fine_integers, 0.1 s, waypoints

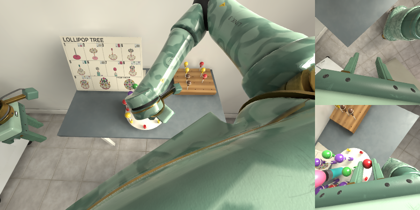R 287 -189 196, 16 -44 -88, -97 -21 -8, 24. L 432 219 233, 0 0 -100, -100 -2 0, 48. Base. Head -33 60. Camera 102 -37 638, 42 -28 -86, -55 -83 0
28722,-18904,19634,21942,-17981,6069,2436,43206,21926,23347,22431,-21961,14,4796,0,0,0,-5832,10403

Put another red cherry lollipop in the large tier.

31697,-10191,15367,21989,-18099,5912,25,43277,21907,23344,22355,-21910,230,4796,-27,-39,4,-5802,10411
